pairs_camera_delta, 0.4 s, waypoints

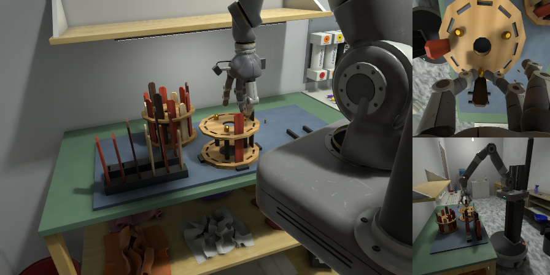R 123 -92 936, 6 89 46, -30 -42 86, 10, tips 0 -18 175, 30 95 176, 0 15 178, -30 94 177. Base. Camera 521, -6 -89 -46

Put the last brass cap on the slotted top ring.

position x=+0 y=+1 z=+1 grip=-10 thumb thumb_x=+0 thumb_y=+10 thumb_z=-4 index index_x=+0 index_y=+0 index_z=+0 middle middle_x=+0 middle_y=-16 middle_z=-7 ring ring_x=+0 ring_y=+0 ring_z=+0 | base forward=+0 left=+0 turn_left=+0.0
